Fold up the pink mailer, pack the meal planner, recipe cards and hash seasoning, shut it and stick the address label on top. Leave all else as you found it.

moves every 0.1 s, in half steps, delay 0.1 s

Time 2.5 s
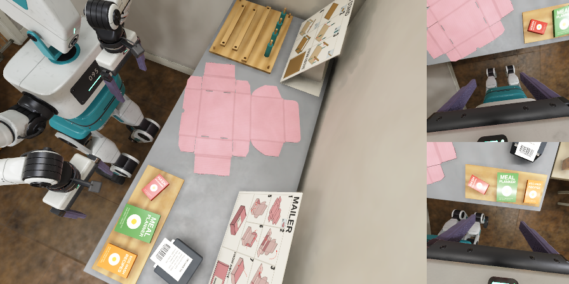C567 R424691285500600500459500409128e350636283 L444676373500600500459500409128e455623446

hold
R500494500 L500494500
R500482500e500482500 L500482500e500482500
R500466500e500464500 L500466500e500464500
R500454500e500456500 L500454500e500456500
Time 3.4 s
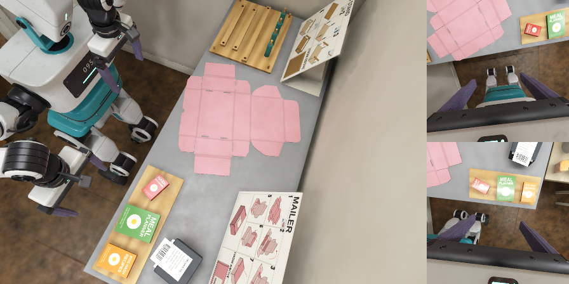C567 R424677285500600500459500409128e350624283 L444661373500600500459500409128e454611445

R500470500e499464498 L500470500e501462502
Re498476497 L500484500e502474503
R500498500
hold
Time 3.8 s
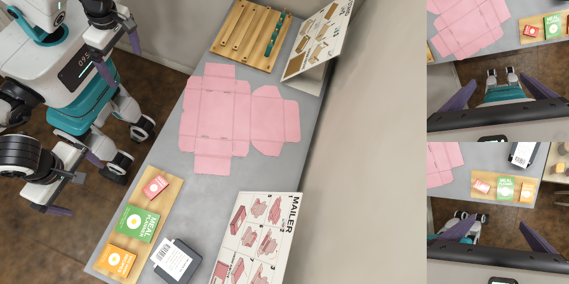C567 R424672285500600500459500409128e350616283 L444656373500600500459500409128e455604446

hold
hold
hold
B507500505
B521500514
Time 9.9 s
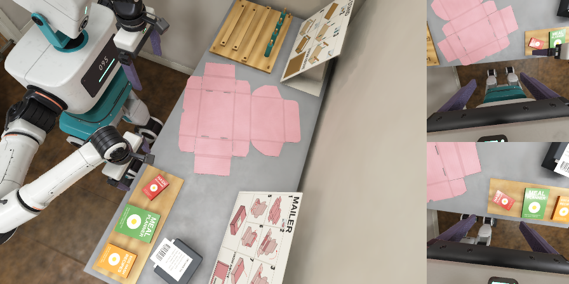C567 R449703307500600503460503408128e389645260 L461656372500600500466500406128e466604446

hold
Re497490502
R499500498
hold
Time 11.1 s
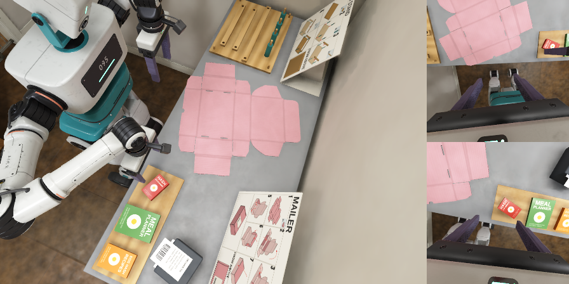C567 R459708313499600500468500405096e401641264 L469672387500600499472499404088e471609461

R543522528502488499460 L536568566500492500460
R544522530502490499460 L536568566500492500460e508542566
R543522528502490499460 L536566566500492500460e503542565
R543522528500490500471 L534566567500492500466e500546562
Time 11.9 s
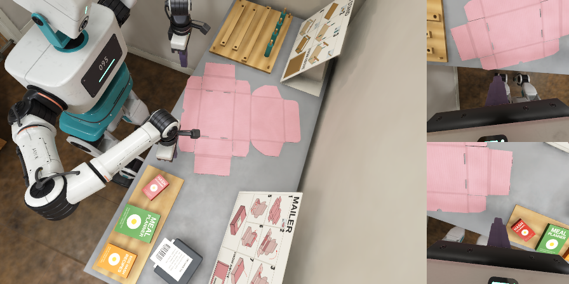C567 R478718326500600501485501401000e422642274 L485703416499600498484498401000e475631490

R539532526500490497500 L534568564500492500500e481552551
R534538522499492498500 L533568562500492500500e478554548
R523546515500494500500 L530572558502494499500e482564543
R514550509 L525582548502494499500e486564535
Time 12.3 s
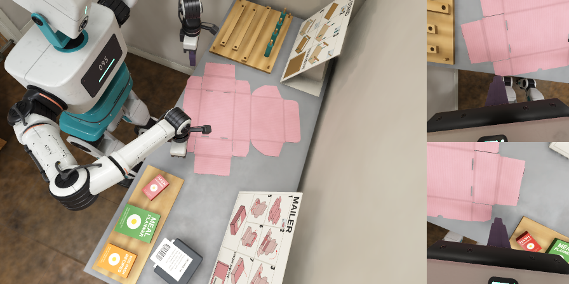C567 R486726331500600501491501400000e431646280 L492718431499600498490498401000e471644502

R508554504 L517590530e496552518
R503552500 L508588514e505538504
R500532500 L502556503
R500510500
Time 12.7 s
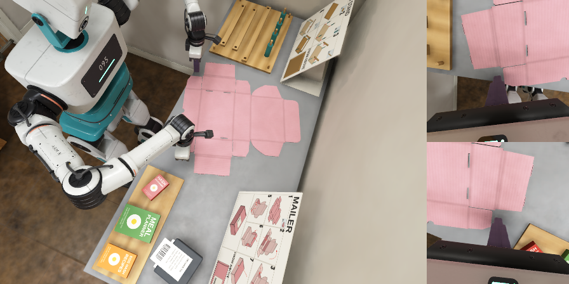C567 R487737332500600501492501400000e434652281 L495737436499600498492498400000e470655507

hold
hold
L500500500
R500498500500498500500
hold
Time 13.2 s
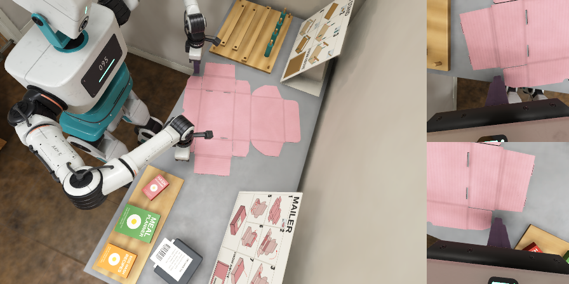C567 R487738332500600501492501400000e434652281 L495737436500600498492498400000e470656507

R500500500500500500500
R500502500 L500502500
R500512503 L499514498500498500500
R499522506 L496522495
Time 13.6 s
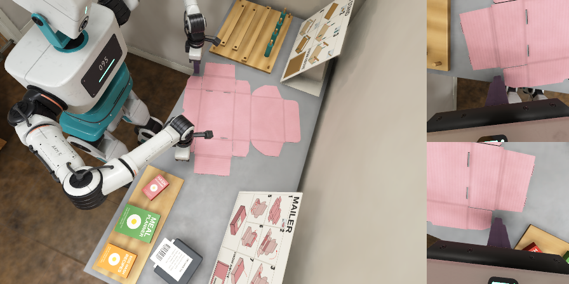C567 R487738332500600501493501400000e434652281 L495738436500600498492498400000e470656507

R501518512 L497516490
R499506516e506494508 L501506487500502500500
R483502520500508500500 L508502494499508498500
R464502522500516500500 L520502503497516500500
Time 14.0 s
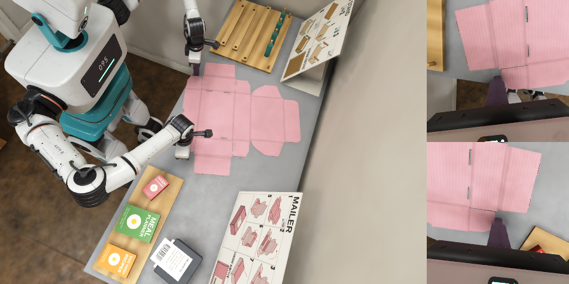C567 R487740335500600501492501400000e436653282 L495740435500600499492499400000e472656505

R453502524503520500500 L529502509497520500500
R450502529503522500500 L533502511500522500500
R451502531501522502500 L531502509499522498500
R457502529501520502500 L528502504499520498500
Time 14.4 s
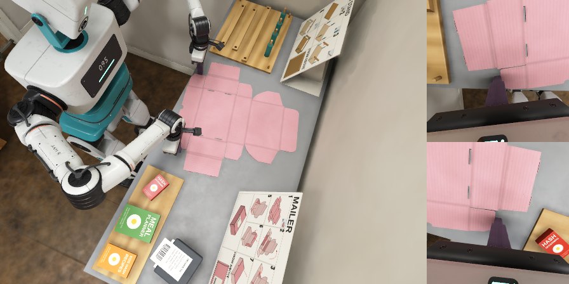C567 R476740340501600501475501403000e434651281 L501740437499600499475499403000e472657505

R474502522501512502500 L517502500499512498500
R492502513 L508502497
R500494510507500500500 L504494495496500501500
R500482510510500497500 L502484493490500503500
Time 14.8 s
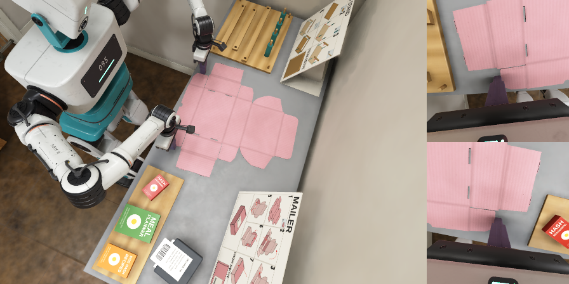C567 R473740342500600501469501405000e434650282 L503740437500600499470499405000e472657505

R503472510516500495500 L499472491484502505500
R505466514522500493500 L496466488478500507500
R507464520527500493500e460498465 L494464482473500507500
R509462526529500492500e462504468 L491462474471500508500
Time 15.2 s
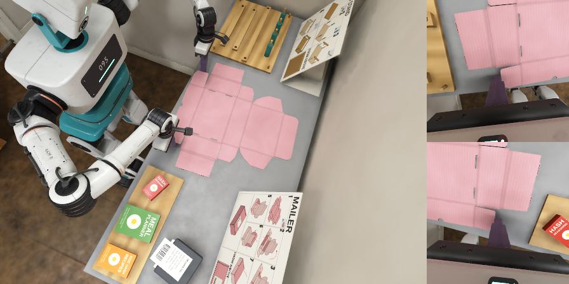C567 R473735343504599513469513406000e429650276 L503734436496599486470486406000e468658508

R513462535530500490500e466512470 L487462465470500510500
R515466544532500489500 L485466459470500510500
R518472551532500489500 L482474449468500511500
R520480557532500489500 L480482443468500511500
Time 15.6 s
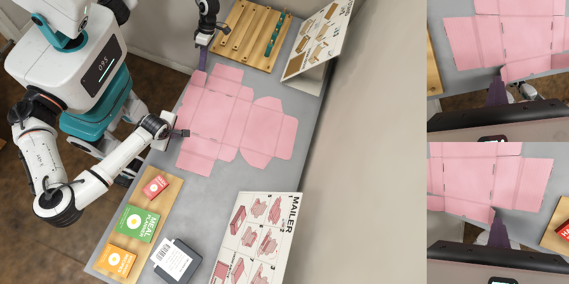C567 R475726351511593534471536411000e421652271 L500726429489593466472464411000e463660512

R522488561529500492500 L480490438474500509500
R522500563521500495500 L479502434480500507500e516492488
R520516562 L480516435e527486480
R519530556502500499500 L483532443497500500500e534486472
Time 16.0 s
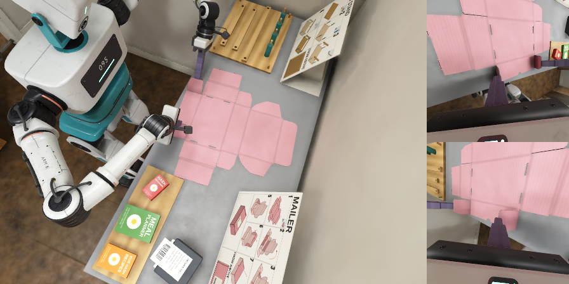C567 R480725365516585550474552419000e423657271 L496724415484585450474448419000e464660511

R515544544490500503500 L483556456510500497500e544488463
R514552529479500505500 L488574469524500495500e555484450
R507550517471500508500 L495554479530500490500e558472437
R500540507470500510500 L497542492532500489500e551468438
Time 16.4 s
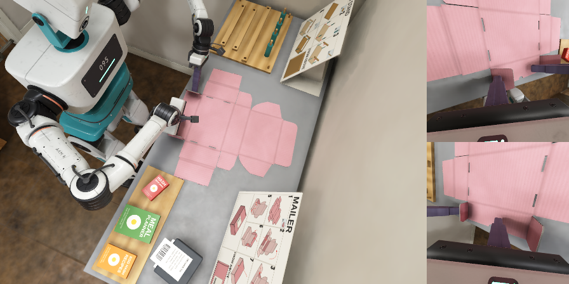C567 R483735373512591541473542414000e435657281 L493735406487590459473457414000e474657504

R499504496478500507500 L502506506524500492500
R497464482485500503500 L506466518514500495500
R488444464490500503500 L512444536508500497500
R481444447491500501500 L516442553508500497500
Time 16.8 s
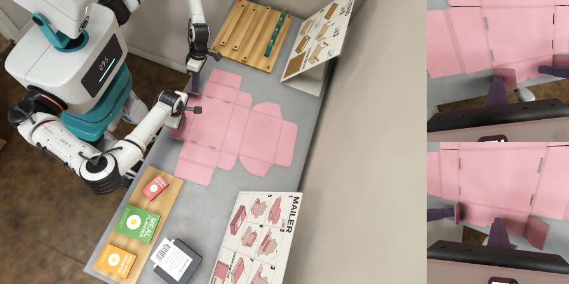C567 R482733371508596526471527408000e442652290 L494733409492596474471473408000e480651496

R478460432492500503500e459470461 L521460566509500499500
R480478425492500503540e457476462 L529478573509502499540
R507496421492500503540e469494471 L552496561509502499540
R537508421492500503540e487514482 L575508544509500499540
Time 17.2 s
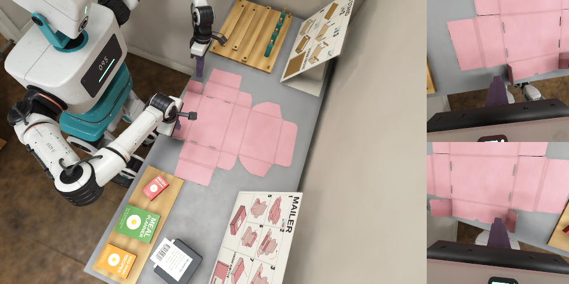C567 R478726356507598520470521407000e433646282 L500726423494598479470478407000e472651504

R549514422492500503540e495516489 L586514536509500499540
R549516422492500503540 L586516536508500497539
R544520421491500501537 L581520540509500496500
R538528420490500503500 L578528542509500496500
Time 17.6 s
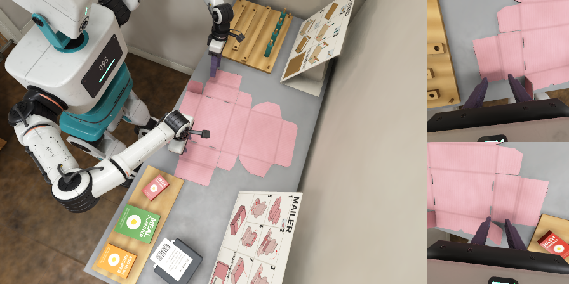C567 R489729339504599515470516406051e431649279 L518729432495599485470484406060e475651501

R531538420490500503500 L571538547509500496500
R521542427490500503500 L560542548509500496500
R511528455 L535528531506498495500
R504510485
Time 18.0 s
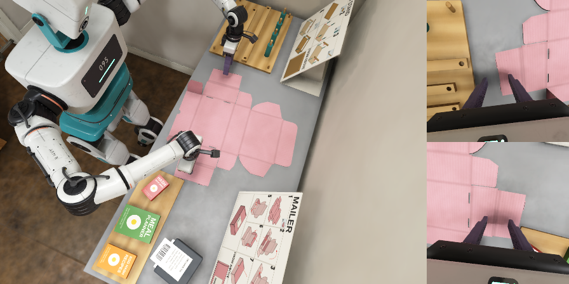C567 R494737322502600508470508405060e431653277 L532737441497600492470491405060e480653496

L501500502502500499500
hold
hold
hold
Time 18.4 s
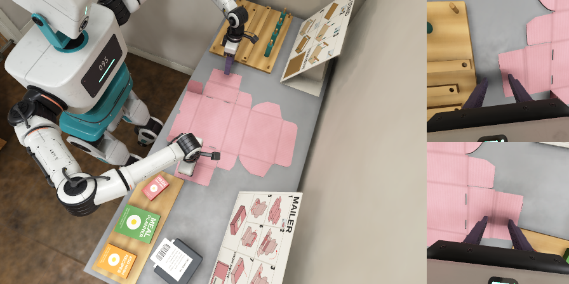C567 R494737322502600508470508405060e431654277 L533737442497600492470492405060e480654496

R498500464499498498500 L490502465500498500500
R499504434499496498500 L480506438500496500500
R499514448e485504486 L485512452
R501520487 L493518480
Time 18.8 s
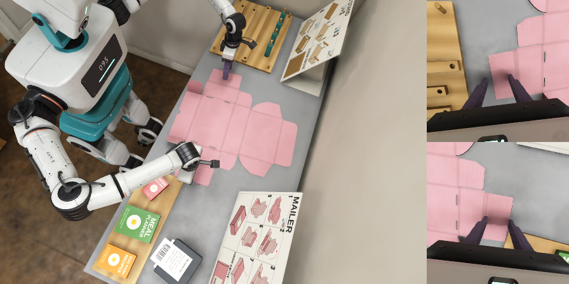C567 R494738313503600507471508405060e428655274 L530738434498600493471492405060e482653493

R503512510 L497514492
R503504515 L497506492
R501502519 L500504500
R498502528501502502500 L503504510498502501500
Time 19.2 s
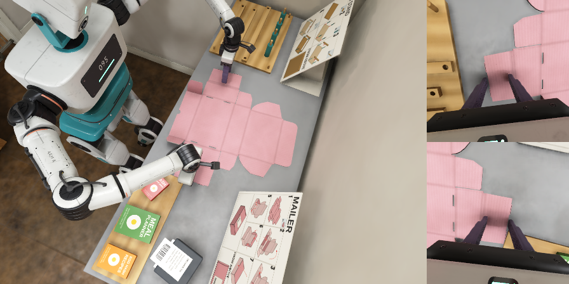C567 R495740314503600507471507404060e428655275 L530740432498600493471493404061e483653491

R495502531 L507504520
R496500532503502500500 L507502522498502501500
R498490524503502498500 L503492515
R502480513 L502482506497500500500
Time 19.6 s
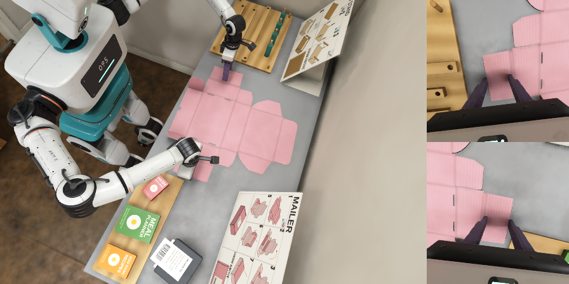C567 R494740319502600506470507405060e430655276 L531740436497600493470492405061e482654493

R501486502504500499500 L502486499
R499504498 L500502500
R498516494500500500500 L502512503
R498514494 L502514506
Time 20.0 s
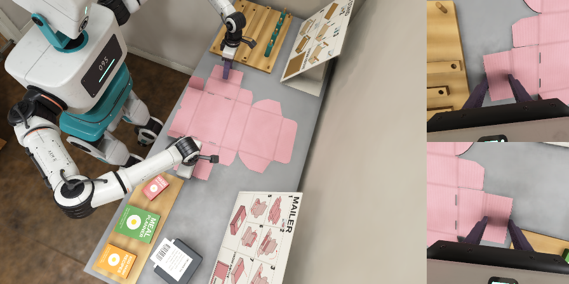C567 R494739319503600508470509405060e429654276 L531739436498600492470491405060e481654494

R500508500 L500508500502500499500
R503502508 L497502492500500500500
R501490509510500497500 L499490491491502504500
R503474508521500495500 L500476493480500507500
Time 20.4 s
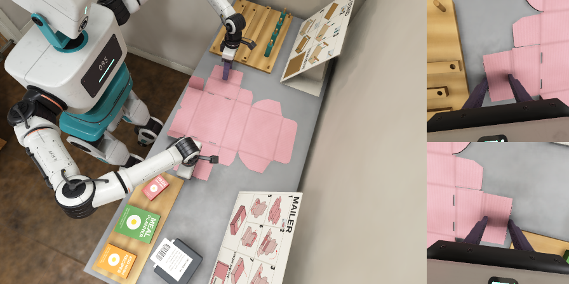C567 R494740319503600508470508405060e430655276 L531739436497600492470491405061e482655494

R502458506524500492500 L498458494476500508500
R501446509522500493500 L496446491476500508500
R506430518518500494500e479482488 L494430482479500505500
R508416529515500494500e489470498 L492416471485500503500
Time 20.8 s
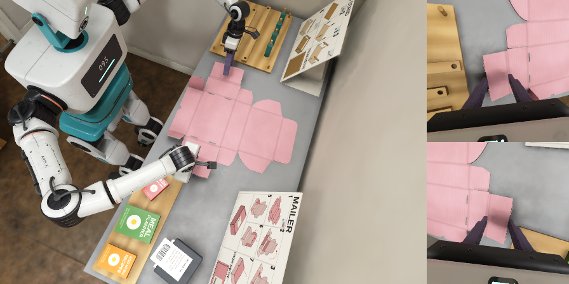C567 R494730320508597524470525408060e423656271 L531730435492597475471474408061e478656498

R512412543512500496500 L486410458488500504500
R517416554510500497500 L481414444491500504500
R522424568510500497500 L480424433491500504500e509466479
R520442565509498499500 L481442437492500503500
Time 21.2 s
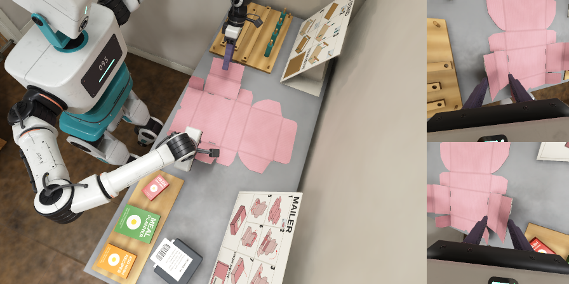C567 R497711330511594532471534411060e423649272 L527711425490594468471466410061e478651498

R505492514498500501500 L496492488502500499500
R486544458488500504500 L514544542510500497500
R480570438484500505500 L519570560515500497500
R483576443484500505500 L519576556516500495500
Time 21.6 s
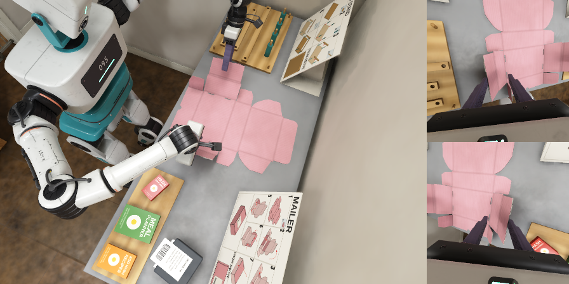C567 R497713330509595529471530409060e426648275 L528713426491595471471470409060e479649496

R486576453484500505500e499512496 L514574547517500493500
R482566466484500505500 L504566539517500493500
R453534487490500503500 L468536538
R420506506 L432506540504500499500
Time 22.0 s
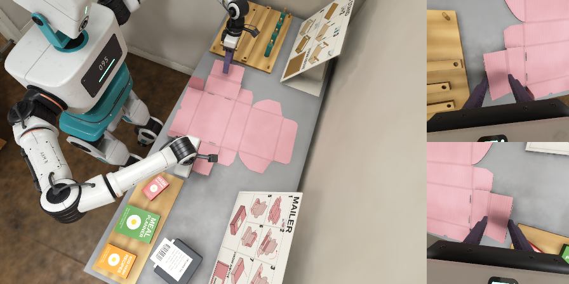C567 R493728321506598517470518406060e425651273 L529728435495598483470482406060e479653497

R405494522 L410494536
R408498533498500501460 L406498527500500500460
R432502542500500503460e480486493 L422502505498500501460
R461500548501500502460 L439502480500500503460e482504513
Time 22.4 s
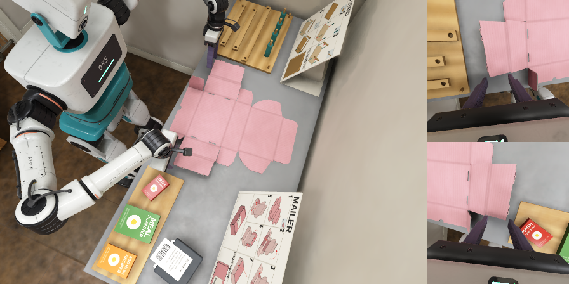C567 R473727327506599516470517406060e414650267 L510728442496598483470483406060e466658510

R487502547506500501500 L456504453498500504460e508488494
R503506538507500500460 L470504438494500505472e525484479
R503506520 L483504456
R502500506 L494502485
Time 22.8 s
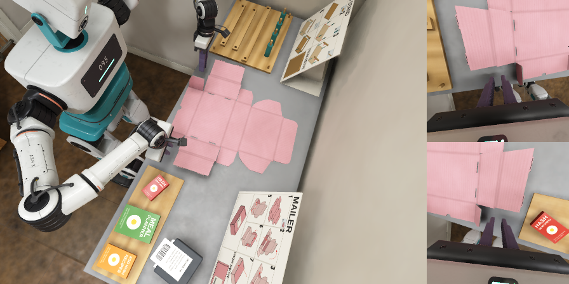C567 R471728336506598519470520407020e416648268 L501728432494598481471480407020e466657510

R501498502502498499500
hold
hold
hold
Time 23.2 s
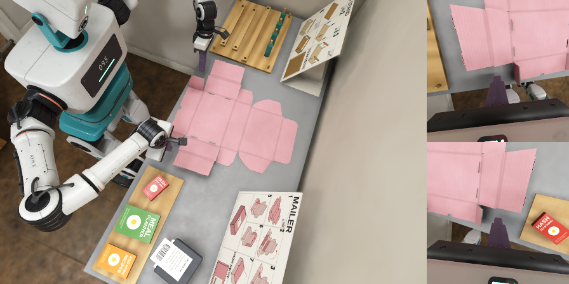C567 R471728336506598520471521407000e416649268 L501728431494598480471479407000e467657509

hold
R508506529508500497500 L492492466488502504500
R519510553515500497500 L484484437473502507500
R518500549518500494500 L485484442471500508500
R514484537521502492500 L488490457474500509500
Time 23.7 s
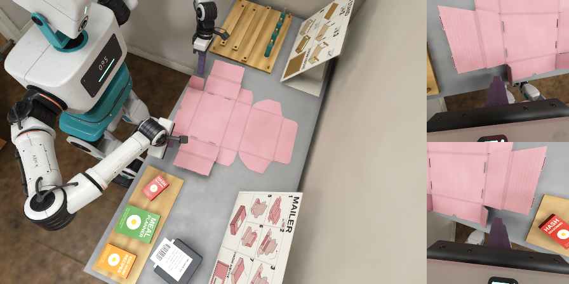C567 R473729342508597525471526408000e419651269 L499727424491595471471470409000e468657509

R511478539524500492500 L488494459476500508500
R515480548527500493500 L485500456478500507500
R520492557524500492500 L484506455482500506500
R520502562518500494500 L483514453488500504500
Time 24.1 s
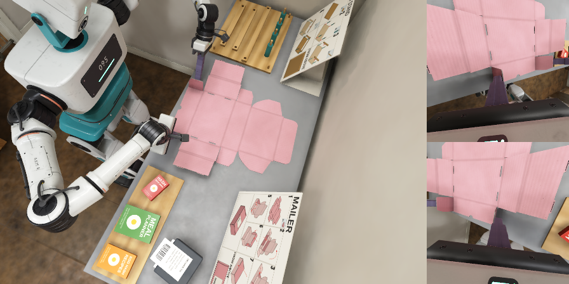C567 R476726351513590541473543414000e417655268 L496725415485588454473452416000e467659509

R519516560510500497500e537508523 L485522456496500501500e525490479
R519526556502500499500 L489530461502500499500
R515538544491500501500 L493534470511500495500
R512546536482500506500 L492540479520500493500
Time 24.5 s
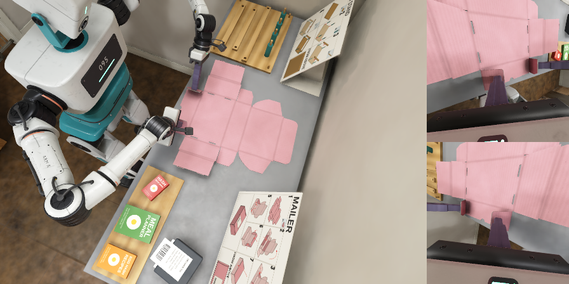C567 R480729364515586548474551418000e425657272 L493730405484586451474448419000e472658505

R507550522474500509500 L494542485527500493500
R503542510471500508500 L497538492530498490500
R499506496476500505500 L502502506522498493500
R495470484485500503500 L506470518512500496500
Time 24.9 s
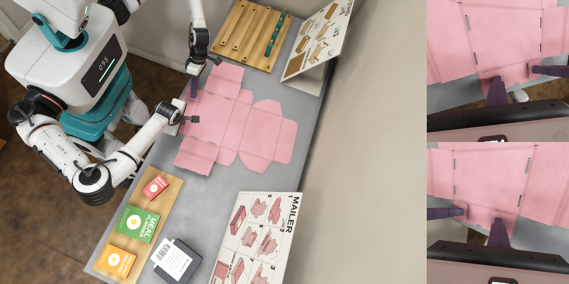C567 R482738370510594532472534410000e438655285 L492738402490594468471467410000e482653493

R490448465492500503500 L513448535508502497500e478476521
R481442447492500503500 L516442553508500497500
R478458432492500503500e457468465 L520458567509500499500
R481476423491500501500 L528478576510500497500
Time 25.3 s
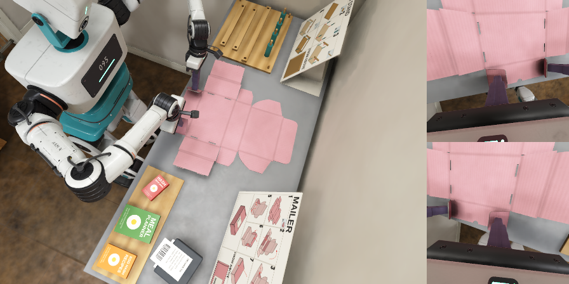C567 R479729362508597523471525408000e435648284 L495729409493597476471475408000e478649496

R503490413488500504500 L554492570512500496500
R530498409486500505500 L579498557512500496500
R559504422489500505500 L594502530512500499500
R580504439491500504500 L600504504510500497500e543478444
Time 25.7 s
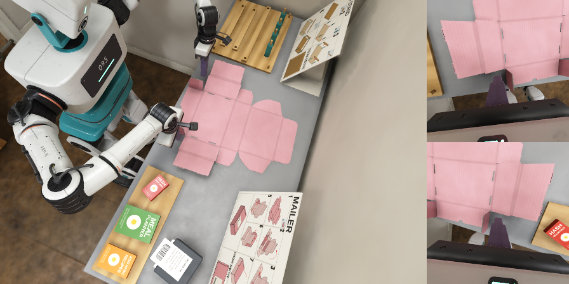C567 R480725344505599516470517406000e428646277 L506725424495598483470483406000e474650501

R591504451491500501500 L603504489509500496500e548478433
R593504454491500501500 L603504484508500497500e547488429
R594504456491500501500 L603504482508500497500e544496425
R595504458493500500500 L605506480508500494500e543502419
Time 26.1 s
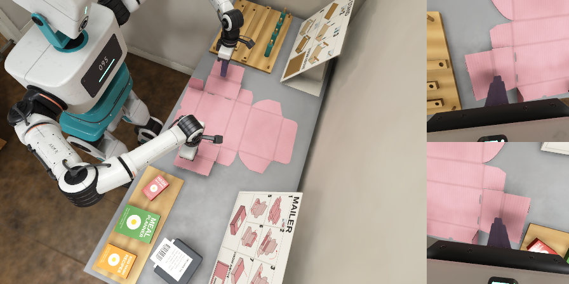C567 R498726331502599510470510405000e435648283 L528726423496599490470489405000e484647487

R595506458492500499500 L603508482508500494500e540512416
R589514459492500499500 L596514482506500495500e536518414
R560546471493500500500 L568546488506500495500
R530576483493500500500 L535576497
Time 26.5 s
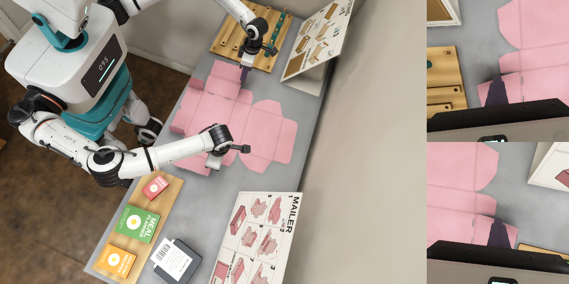C567 R518728322501600505470505405000e446654297 L550728419497600496470495405000e493649469

R512568493 L514568499502500496500
R507540500 L506538501
R503516500 L500516500
L499508498
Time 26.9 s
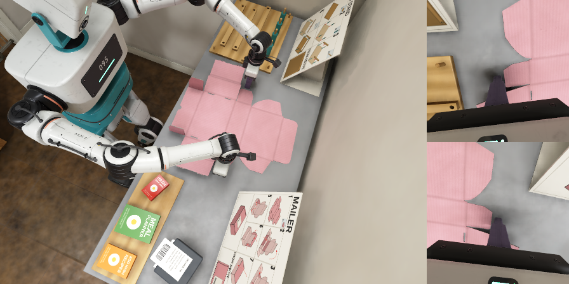C567 R522741320500600502470502405000e450662302 L554740419499600498470498405000e496656463

hold
hold
R502504503 L498504497
R503500508 L497502492
R505500516 L495502486
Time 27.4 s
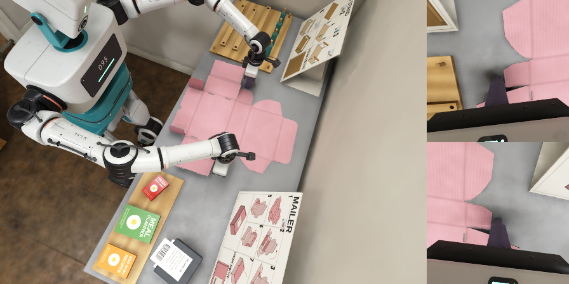C567 R522741320500600501470501405000e450662302 L554740419500600498470498405000e496656463

R507498520 L493500480
R504490512503500498500 L495492484496500501500
R502480506508500497500 L499482491492500503500
R503470510515500494500 L497470490485500506500
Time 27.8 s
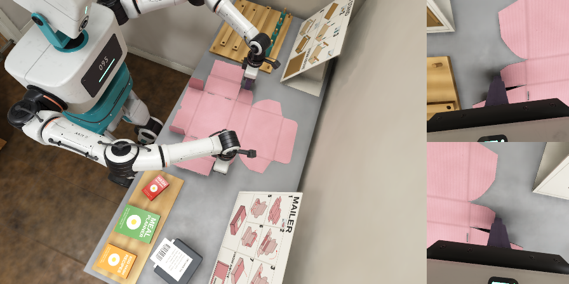C567 R523739322501600502470503405000e450661303 L554739417499600497470497405000e496655463

R503464515522500493500 L495462486478500507500
R508458524527500493500 L492458479473500507500
R507462527524500492500 L491462474476502508500
R501492509 L497492492
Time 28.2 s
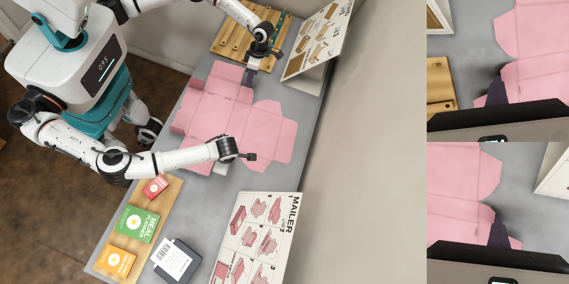C567 R524731324506598518470519407000e447659297 L553731414494598482470481407000e495655467

R494526485500498500500 L505526514500500500500
R492548476494500502500 L508546524506500498500
R493550480494500502500 L507550522506500498500
R497530492498500501500 L503532508
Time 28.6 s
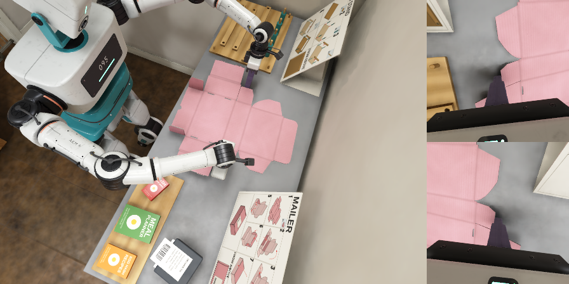C567 R523737322506598518470519406000e446661294 L554737417494598482470481407000e495657469

R503506508506500498500 L497506492494500502500
R506478518520500493500 L494476482480500507500
R508458524530500490500 L492458479470500510500e496502518
R509450533535500490500 L488450467465500510500e496502518
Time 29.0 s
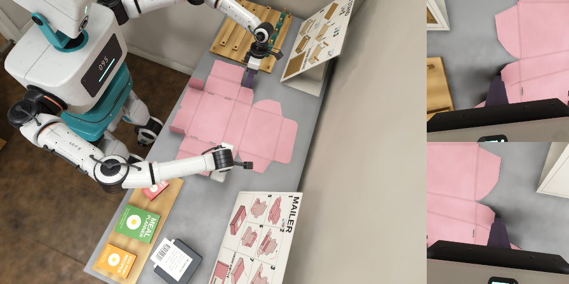C567 R524736324509596527471528409000e445664292 L553736415491596473471471409000e495660469

R513452545535500490500 L487452455465500510500e495508514
R516462553526500491500e499500498 L484464447474500509500e498506504
R519474556516500495500 L481474444485500506500e501498494
R519486560510500497500 L481484440490500503500
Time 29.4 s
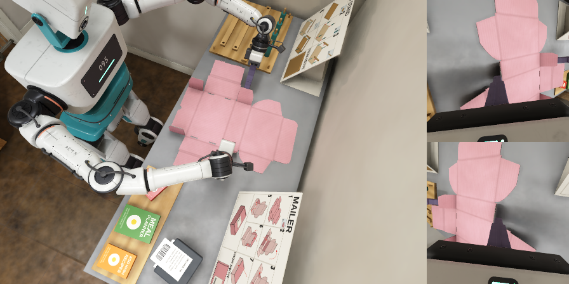C567 R527727333515587547474549417000e442665288 L550727405485587453474450417000e494661472

R519500560 L480498438494500502500
R518514559 L482514441498500501500
R517526554496500501500 L484526447504500499500
R515536544488500504500 L485536456512500496500
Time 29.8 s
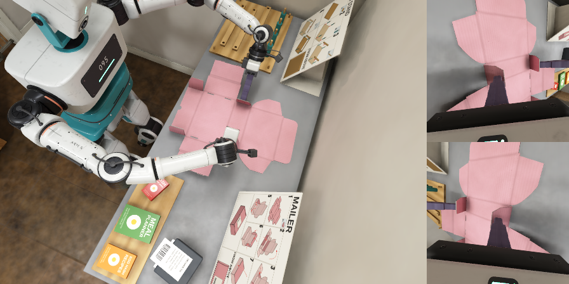C567 R531728347516585550474552419000e447665295 L546728392484585450474448419000e495661469

R512544533482500506500 L490544465518500494500
R508548521473500507500 L493548478526500491500
R503542510469500508500 L497542490530500490500
R500504497478500507500 L502504503524500492500
